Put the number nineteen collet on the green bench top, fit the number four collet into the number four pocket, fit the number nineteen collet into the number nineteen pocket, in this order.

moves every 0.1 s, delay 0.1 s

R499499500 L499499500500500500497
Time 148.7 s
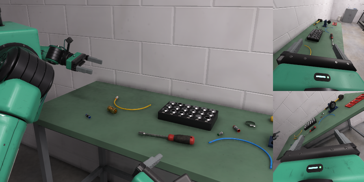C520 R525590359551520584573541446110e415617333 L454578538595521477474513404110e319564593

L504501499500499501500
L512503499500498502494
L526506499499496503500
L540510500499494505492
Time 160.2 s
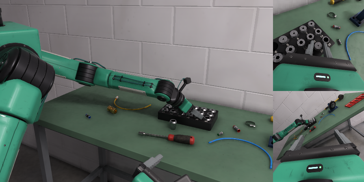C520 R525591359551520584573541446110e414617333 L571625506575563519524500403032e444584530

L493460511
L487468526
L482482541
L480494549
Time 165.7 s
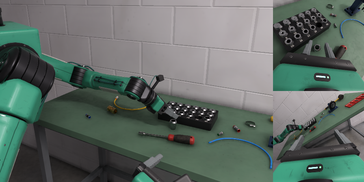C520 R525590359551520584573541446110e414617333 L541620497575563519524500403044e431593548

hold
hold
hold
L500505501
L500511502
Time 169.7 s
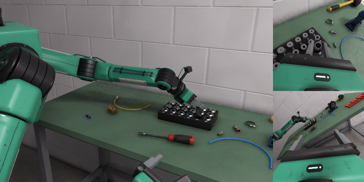C520 R525590359551520584573541446110e414617333 L571614506575563519524500403032e445579533

L497518499
L497523499
L498520500
L498516500
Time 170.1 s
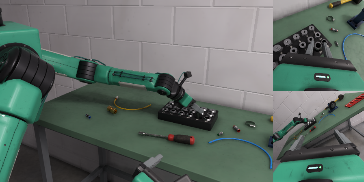C520 R525590359551520584573541446110e414617333 L571621506575563519524500403032e444582532

L498510500
L498505500
L498502500
L498501500
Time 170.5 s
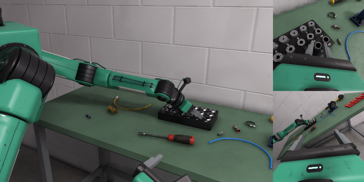C520 R525590359551520584573541446110e414617333 L571626506575563519525500403032e443585530

R499499500
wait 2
L498501500499500500514
L498501500499500500512
hold
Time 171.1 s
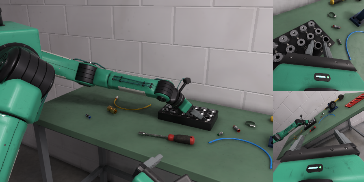C520 R525590359551520584573541446110e414617333 L571626506576562519525500403040e443585530

hold
L499499500
L499493500
L498484500500500501511
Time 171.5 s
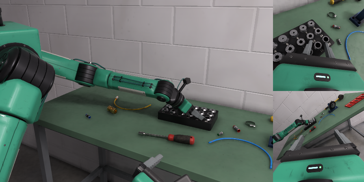C520 R525590359551520584573541446110e414617333 L571626506576563519524499403044e443585530

L494469500
L490458499500500500539
L481455497
L473458495500500500540
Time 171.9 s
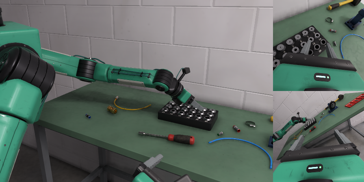C520 R525590359551520584573541446110e414617333 L568613505575563519524500403065e443581535

L469461493500500500532
L471465493500500500516
L478474495
L486484498
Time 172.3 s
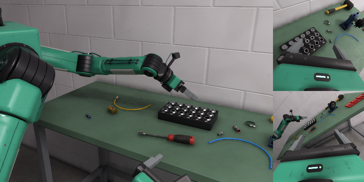C520 R525590359551520584573541446110e414617333 L556597502576563519524500403110e440578545

L493492499
hold
hold
hold
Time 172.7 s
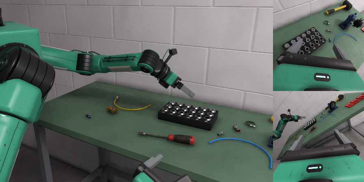C520 R525590359551520584573541446110e414617333 L554594501575563519524500403110e440576547

hold
hold
hold
hold
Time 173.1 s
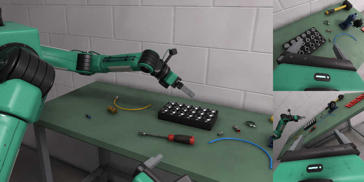C520 R525590359551520584573541446110e414617333 L554594501575563519524500403110e440576546

hold
hold
hold
hold
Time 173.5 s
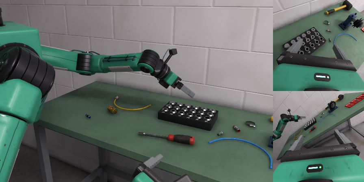C520 R525590359551520584573541446110e414617333 L554594501575563519524500403110e440576546

done
